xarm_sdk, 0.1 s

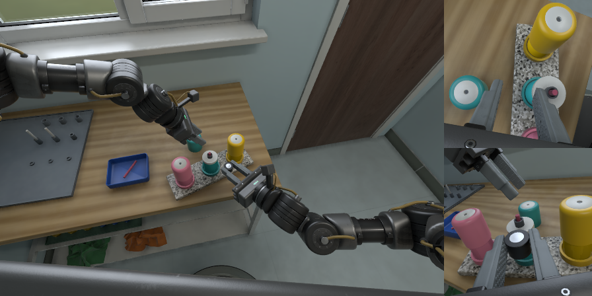R 448 2 138, 68 69 -23, 71 -70 0, 27. L 554 105 148, 22 -47 -86, -91 -40 -1, 37. Base. Camera 122 4 691, 58 4 -81, 6 -100 0
right.set_servo_cartesian([447.6, 2.4, 138.3, -179.8, -76.4, 45.1])
right.set_gripper_position(205)
left.set_servo_cartesian([553.9, 105.0, 147.8, -179.3, -31.1, -66.5])
left.set_gripper_position(283)
base.move(0.0, 0.0, 0.0)

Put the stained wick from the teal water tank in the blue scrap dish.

right.set_servo_cartesian([443.9, -0.8, 137.2, -179.9, -76.5, 45.2])
right.set_gripper_position(3)
left.set_servo_cartesian([517.6, 82.7, 152.7, -179.9, -30.9, -67.2])
left.set_gripper_position(186)
